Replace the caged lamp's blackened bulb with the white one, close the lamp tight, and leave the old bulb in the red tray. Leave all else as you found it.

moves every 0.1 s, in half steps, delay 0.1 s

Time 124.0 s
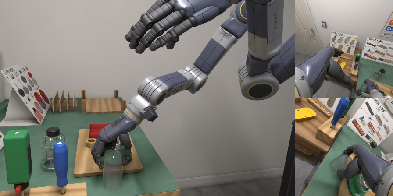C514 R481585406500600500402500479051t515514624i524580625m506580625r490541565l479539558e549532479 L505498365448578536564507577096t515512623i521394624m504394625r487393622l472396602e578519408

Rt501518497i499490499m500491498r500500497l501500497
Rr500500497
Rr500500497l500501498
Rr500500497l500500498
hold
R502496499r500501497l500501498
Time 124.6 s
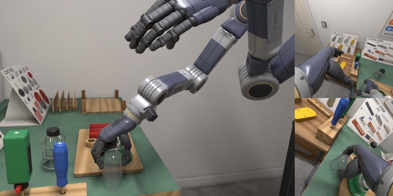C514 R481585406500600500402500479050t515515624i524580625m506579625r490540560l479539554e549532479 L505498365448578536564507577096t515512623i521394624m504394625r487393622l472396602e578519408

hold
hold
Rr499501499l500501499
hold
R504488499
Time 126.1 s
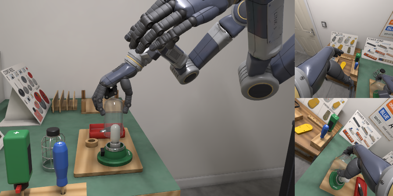C514 R480547418500600500404500472050t515515624i524580625m506579625r490543556l478542551e542525487 L505498365448578536564507577096t515512623i521394624m504394625r487393622l472396602e578519408

R494494601499494498500e545506557
R495500586499494498500e539506542
R498500562500496500500e531504528
R500500536e516500516
hold
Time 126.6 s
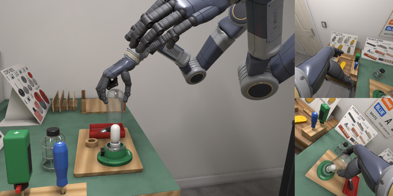C514 R478546441500600500406500467050t515515624i524580625m506579625r490543556l478542551e553526500 L505498365448578536564507577096t515512623i521394624m504394625r487393622l472396602e578519408

R502498499
hold
hold
R504512499
R504530501
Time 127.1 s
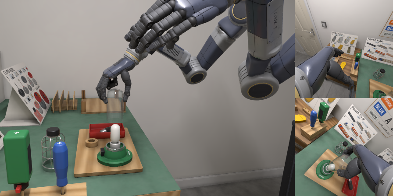C514 R478546442500600500406500467050t515515624i524580625m506579625r490543556l478542551e554526501 L505498365448578536564507577096t515512623i521394624m504394625r487393622l472396602e578519408

R504550499
R503560497503498501500
R504558492509498501500
R501550491515500501500
R501540489517500501500e487498492
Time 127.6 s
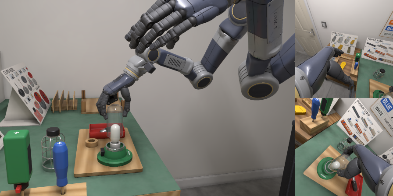C514 R478562441500600506406502466050t515515624i524580625m506579625r490543556l478542551e559531497 L505498365448578536564507577096t515512623i521394624m504394625r487393622l472396602e578519408

R501532489515502499500e483496493
R502522493509504501500
R503514497503510501500
R504506499501522504500
R503500497500532506500
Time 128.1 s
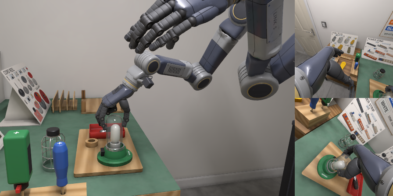C514 R477568440501599513404504473050t515515624i524580625m506579625r490543556l478542551e558532495 L505498365448578536564507577096t515512623i521394624m504394625r487393622l472396602e578520408

R503500495499540504500
R502500493497544505500
R502502493497546505500
R503502497496546506500e485500475
R503502501494546506500
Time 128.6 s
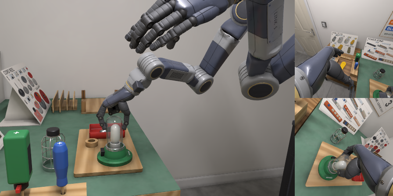C514 R478569439501599511401500512050t515515624i524580625m506579625r490543556l478542551e557534488 L505498365448578536564507577096t515512623i521394624m504394625r487393622l472396602e578519408

R504502505491546505500
R505504509489542504500
R506506511488536502500
R504504507494522500500
hold
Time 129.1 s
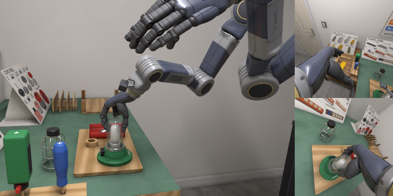C514 R478571441500600501413500549050t515515624i524580625m506579625r490543556l478542551e557535483 L505498365448578536564507577096t515512623i521394624m504394625r487393622l472396602e578519408

hold
R502498499
Rt501514498i499493499m500494499
Rt500505500i500498500m500498500
Rt500499500i500501500m500501500
Rt500498500i500502500m500502500
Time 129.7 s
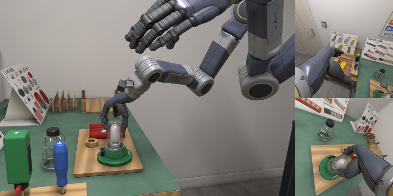C514 R478571441500600501413500550051t515514624i524580626m506580625r490543556l478542551e556535482 L505498365448578536564507577096t515512623i521394624m504394625r487393622l472396602e578519408

Rt500497500i500503500m500503500
Rt500496500i500504500m500504500
Rt500492500i500507500m500508500r500500503l500498504
Rm500506500r500499504l500499503
Rr500498507l501498506
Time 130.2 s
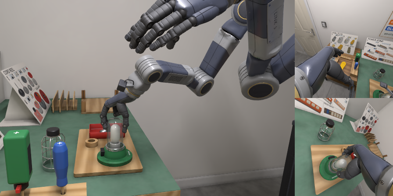C514 R478571441500600501413500549062t515509624i524586626m506585625r490542557l478541551e556535482 L505498365448578536564507577096t515512623i521394624m504394625r487393622l472396602e578519408

Rr500499504l501500503
Rr500500504l500500503
Rr500500502l500500502
Rr500500502
Rr500500502
R502496499l500500501
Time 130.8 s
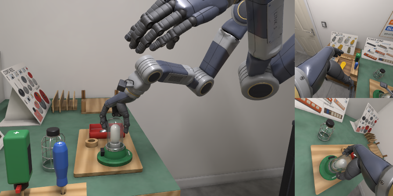C514 R478571441500600501413500549070t515504624i524589626m506589625r490541565l478540558e556535482 L505498365448578536564507577096t515512623i521394624m504394625r487393622l472396602e578519408

R502480499r500499501
R502462499498500501500
R500442500l501499501e473484507
R490430497500496500500
R458448489500488500500
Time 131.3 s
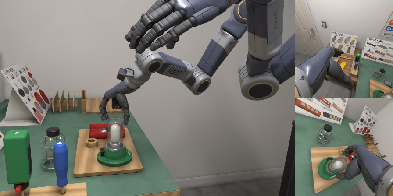C514 R477561441500600500413500549070t515504624i524589626m506589625r490540566l479539559e553534483 L505498365448578536564507577096t515512623i521394624m504394625r487393622l472396602e578520408

R423478480500478500500
R403498476500472500500
R399506475498472501500t500505500i500496500m500496500e441452488
R399508475498472501500t500506500i500490500m500495500e442450484
R401506477499472503500i500496500m500495500e445448474
